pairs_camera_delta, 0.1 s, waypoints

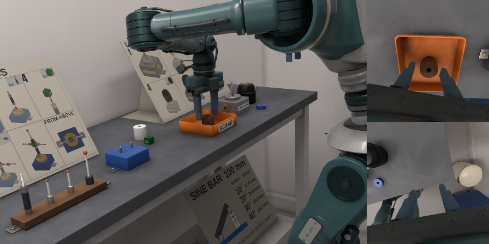R 392 -232 1595, 8 95 30, 69 -27 67, 47. L 71 -26 1343, 8 95 30, 76 -25 60, 53. Base. Camera 428, -8 -95 -30

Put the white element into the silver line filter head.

R: position x=-1 y=+0 z=-1 rotation rx=-0.1 ry=-0.9 rz=+0.0 | L: position x=-69 y=-18 z=-19 rotation rx=-0.5 ry=+0.1 rz=-0.1 | base forward=+0 left=+0 turn_left=+0.0
